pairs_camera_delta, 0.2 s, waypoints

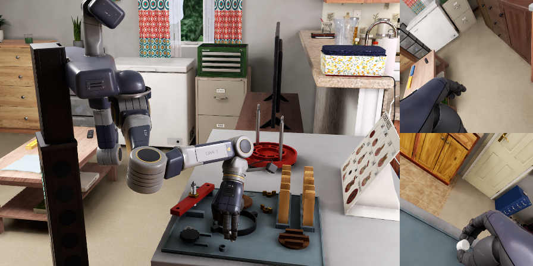R 90 274 1221, 1 95 32, -30 30 -90, 13, tips 16 34 124, 23 62 125, 6 62 125, -10 43 56, -22 42 51. L -342 -28 2045, 4 97 23, -7 24 -97, 96, tips 15 12 123, 21 -106 124, 4 -106 125, -13 -107 122, -28 -104 102. Base. Camera 715, -1 -95 -32

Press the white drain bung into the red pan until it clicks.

R: position x=+1 y=-14 z=-2 rotation rx=+0.0 ry=-2.4 rz=-0.7 grip=-13 thumb thumb_x=+2 thumb_y=+19 thumb_z=-7 index index_x=-2 index_y=-10 index_z=-3 middle middle_x=-1 middle_y=-9 middle_z=-4 ring ring_x=+0 ring_y=+0 ring_z=+0 little little_x=+0 little_y=+0 little_z=+0 | L: position x=+0 y=+0 z=+0 | base forward=+0 left=+0 turn_left=+0.0
